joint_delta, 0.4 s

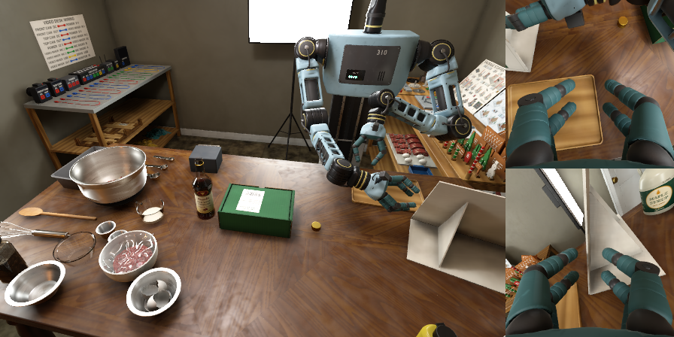R joints 28 -12 -12 58 72 -65 35, 546 122 1032, 16 96 -22, 83 -25 -50, 31, tips 18 -23 131, 19 24 131, -19 24 131, -19 -24 131. L joints 29 25 -69 133 9 -102 153, 363 18 1044, 51 -12 -85, -22 -98 0, 38, tips 19 27 131, 19 -27 131, -19 -28 131, -19 27 131. Torso joints 857. Base. Camera 1261 -218 1581, -81 -16 -56, -19 98 -1

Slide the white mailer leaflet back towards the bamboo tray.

R568473448387546568473487t500507500i500495500m500493500r500507500 L500500500500500500500501t500501500i500499500m500500500r500501500 B500500500
